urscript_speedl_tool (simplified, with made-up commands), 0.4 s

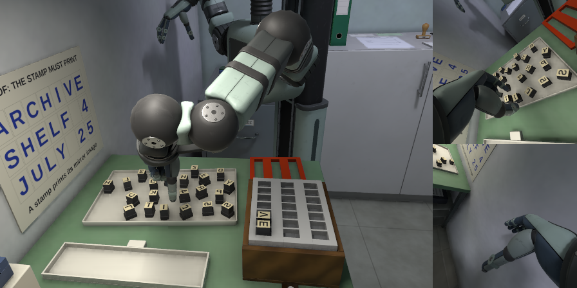R -136 175 1069, 0 100 0, -93 0 -36, 81, tips 13 -10 103, 18 89 104, 3 90 105, -11 90 102. L -101 342 477, 0 100 -1, 30 -1 -95, 21, tips 12 -16 104, 13 -62 105, 6 -37 62, -9 -34 56. Base. Camera 425, -2 47 88, 100 5 0

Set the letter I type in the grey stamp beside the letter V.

right: speedl(in_tool([-0.001, 0.000, 0.000, 0.00, 0.00, 0.00]), a=5)
right: rq_move(0)
right: set_thumb([0.000, 0.000, 0.000])
right: set_index([0.000, 0.000, 0.000])
right: set_middle([0.000, 0.000, 0.000])
right: set_ring([0.000, 0.000, 0.000])
left: speedl(in_tool([-0.039, -0.042, 0.074, 0.00, 0.01, 0.33]), a=5)
left: rq_move(190)
left: set_thumb([0.000, 0.000, 0.000])
left: set_index([0.000, 0.000, 0.000])
left: set_middle([0.000, 0.000, 0.000])
left: set_ring([0.000, 0.000, 0.000])
set_base([0.000, 0.000, 0.000])
